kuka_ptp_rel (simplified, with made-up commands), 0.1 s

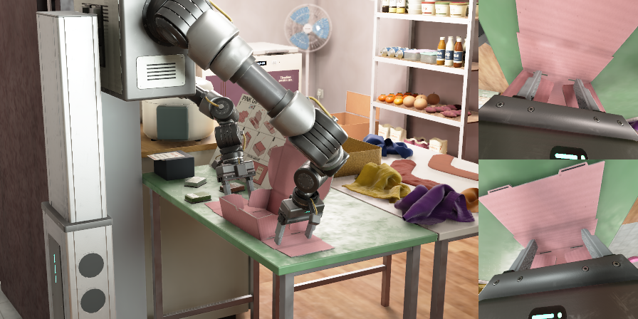R joints 42 30 -78 82 -50 -19 32, 435 -130 19, 1 40 -92, -100 1 -1, 87. L joints 49 34 -90 86 -46 -15 37, 440 166 32, 2 -37 -93, 100 0 2, 64. Torso joints 889. Base. Camera -597 -1702 707, 47 85 -24, 88 -48 0

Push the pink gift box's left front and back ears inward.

R: PTP_REL {A1 2.23, A2 -1.48, A3 -0.27, A4 2.68, A5 -5.50, A6 -4.20, A7 6.09}
R: GRIP(74.4)
L: PTP_REL {A1 1.93, A2 -0.81, A3 -0.25, A4 2.51, A5 -4.82, A6 -3.22, A7 4.87}
